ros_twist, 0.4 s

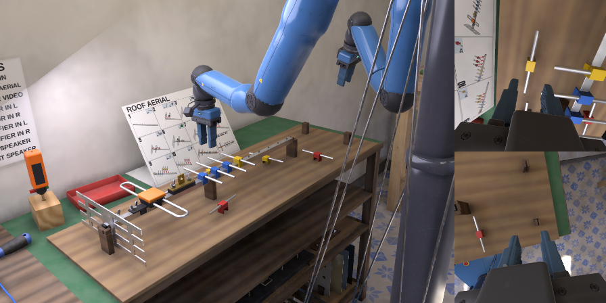R 363 -403 285, 30 -18 -94, -4 -98 18, 31. L 580 99 144, 0 0 -100, -100 2 0, 36. Base. Camera -416 1012 666, 65 -66 -38, -72 -69 -4

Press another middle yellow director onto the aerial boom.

right_twist: {linear: {x: -0.101, y: -0.069, z: -0.116}, angular: {x: 0.05, y: 0.23, z: -0.02}}
right_gripper: {position: 0.031}
left_twist: {linear: {x: 0.000, y: -0.001, z: -0.001}, angular: {x: 0.00, y: 0.00, z: 0.00}}
left_gripper: {position: 0.036}
cmd_vel: {linear: {x: 0.000, y: 0.000}, angular: {z: 0.000}}
